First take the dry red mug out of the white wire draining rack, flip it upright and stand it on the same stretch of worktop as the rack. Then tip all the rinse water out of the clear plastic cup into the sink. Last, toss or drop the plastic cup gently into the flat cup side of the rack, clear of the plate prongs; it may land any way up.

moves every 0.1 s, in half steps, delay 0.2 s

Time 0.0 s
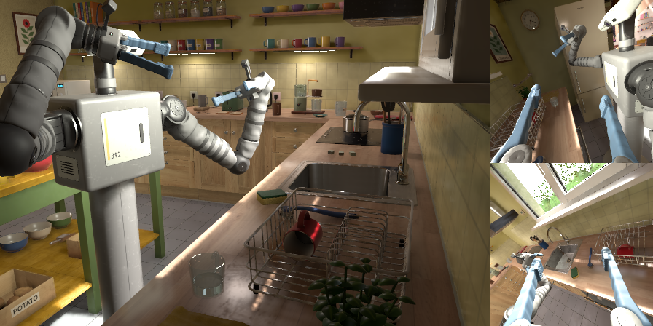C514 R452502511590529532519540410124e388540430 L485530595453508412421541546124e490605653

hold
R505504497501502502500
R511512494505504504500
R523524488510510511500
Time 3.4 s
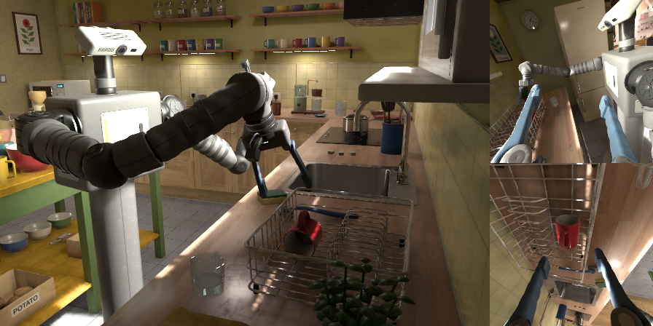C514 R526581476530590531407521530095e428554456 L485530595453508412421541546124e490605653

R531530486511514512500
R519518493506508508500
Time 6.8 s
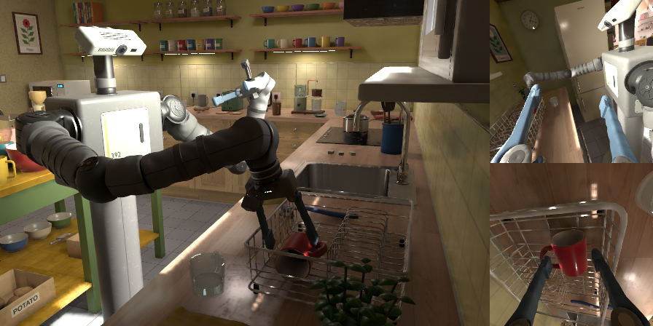C514 R524601454532594513410525536085e423562451 L485530595453508412421541546124e490605653

hold
R502502499
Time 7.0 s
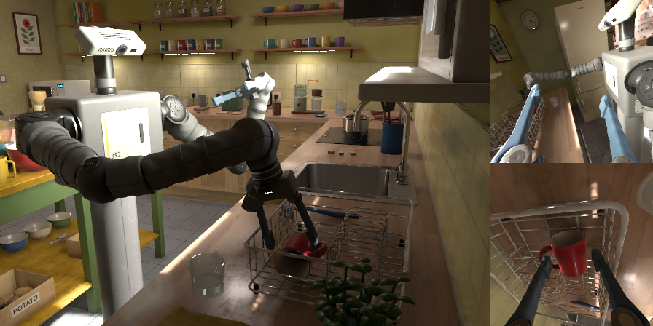C514 R524601454532594513410526535085e422562451 L485530595453508412421541546124e490605653

R503510501
R506522503
R508530503
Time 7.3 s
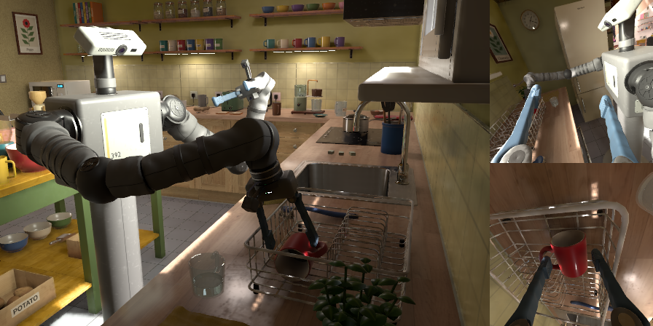C514 R524601454532594513410526535085e423562451 L485530595453508412421541546124e490605653

R510532502
R510532502
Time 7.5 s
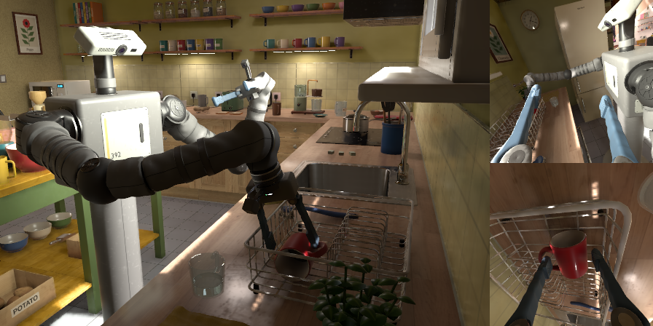C514 R525604454532594513410526535085e423563452 L485530595453508412421541546124e490605653

R509532504
R510530506
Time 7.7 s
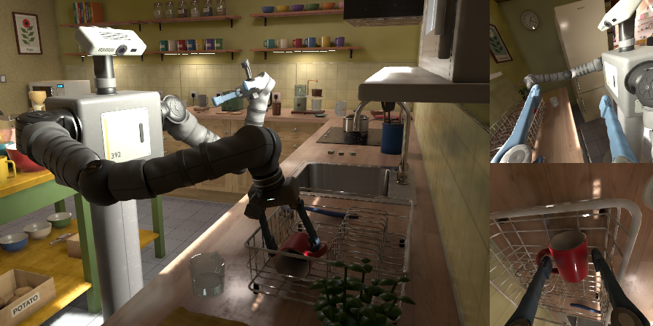C514 R526607454532594513410526535085e424564453 L485530595453508412421541546124e490605653

R509526504500500500460
R507518501500500500460
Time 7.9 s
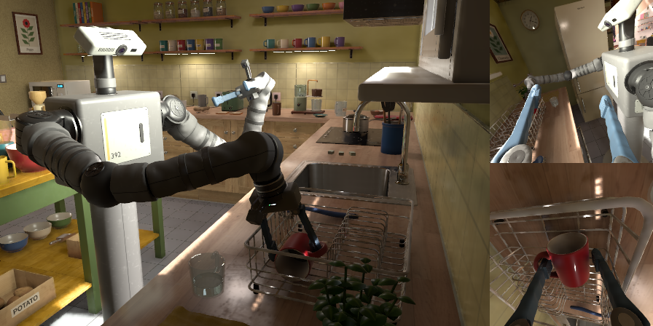C514 R526609455532594513410526535085e424566454 L485530595453508412421541546124e490605653

R503510501500500500460
hold
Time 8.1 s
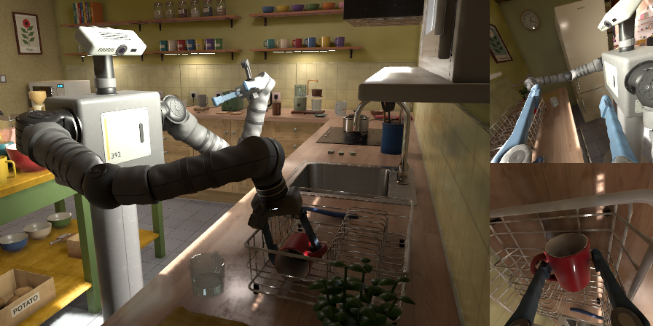C514 R527612455532594513410526535085e425566455 L485530595453508412421541546124e490605653

hold
R500500500500500500460
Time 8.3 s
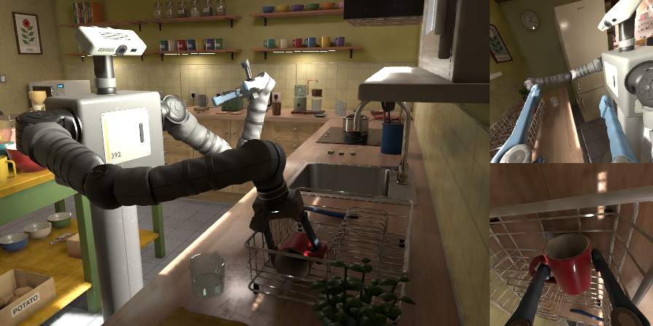C514 R527612455532594513410526535076e425567455 L485530595453508412421541546124e490605653

R500500500500500500490
R500500500500500500490
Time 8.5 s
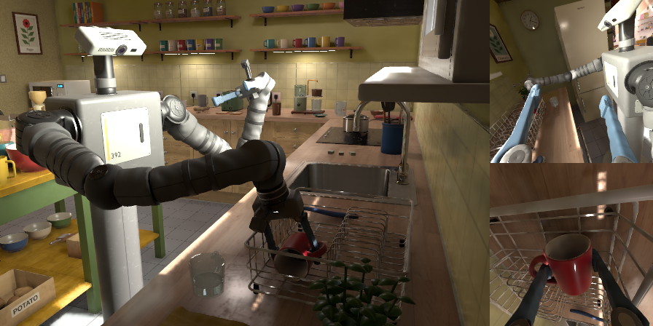C514 R527612455532594513410526535076e425567455 L485530595453508412421541546124e490605653

R500500500500500500490
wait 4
R500488500
R500474500
R500452500
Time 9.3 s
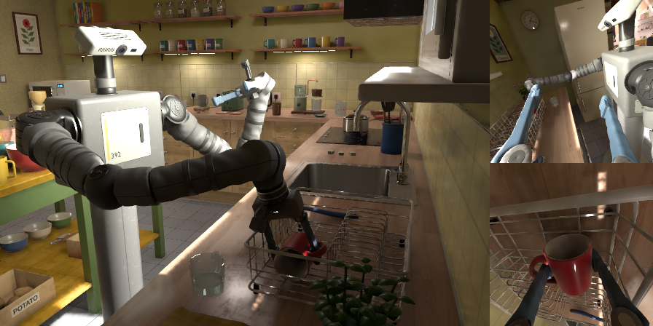C514 R527612455532594513410526535075e425566455 L485530595453508412421541546124e490605653

R500434500
R500414500
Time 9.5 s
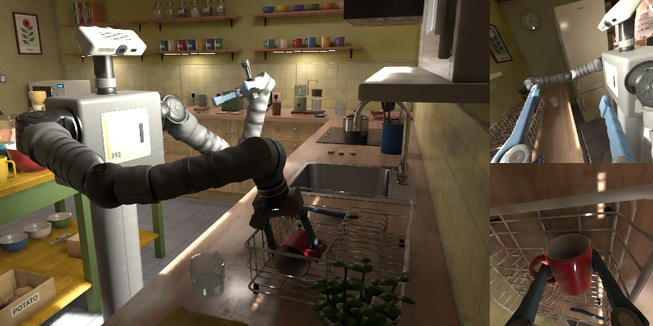C514 R527609455532594513410526535075e425564455 L485530595453508412421541546124e490605653

R500404500
R500406500
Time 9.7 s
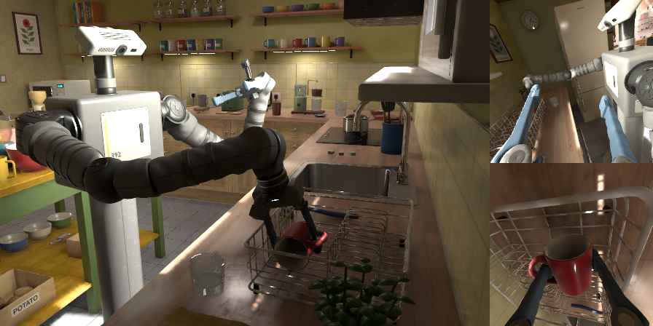C514 R527602455532594513410526535075e426560454 L485530595453508412421541546124e490605653

R500418500
R500436500
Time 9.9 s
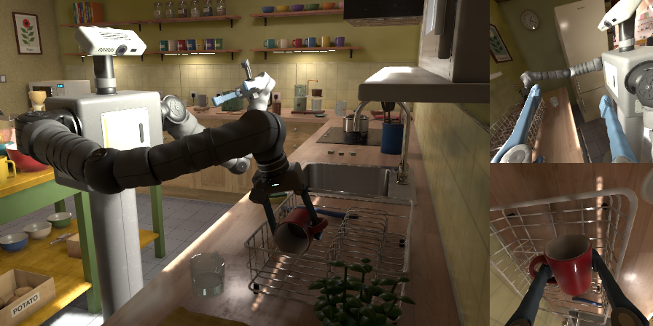C514 R527593455532594513410526535075e426555454 L485530595453508412421541546124e490605653

R500452500
R500472500
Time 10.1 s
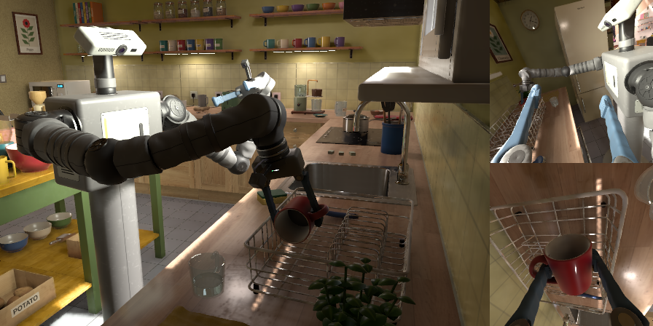C514 R527587455532594513410526535075e427551455 L485530595453508412421541546124e490605653

hold
hold
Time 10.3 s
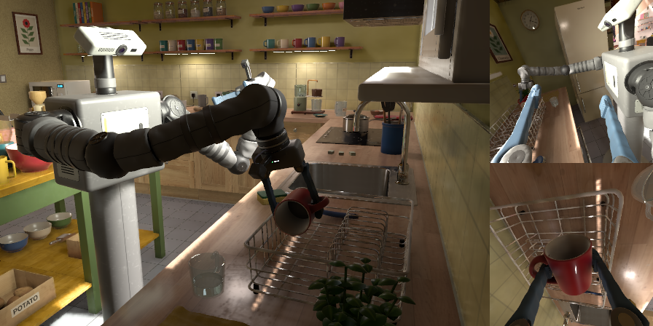C514 R527584455532594513410526535075e427548455 L485530595453508412421541546124e490605653

hold
R497490504498496496500
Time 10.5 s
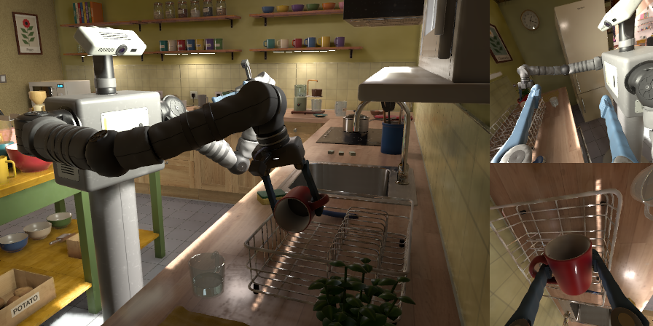C514 R527584455532594513410526535075e427548455 L485530595453508412421541546124e490605653

R497482506495490494500
R492472511488484490500
R489464514484480486500
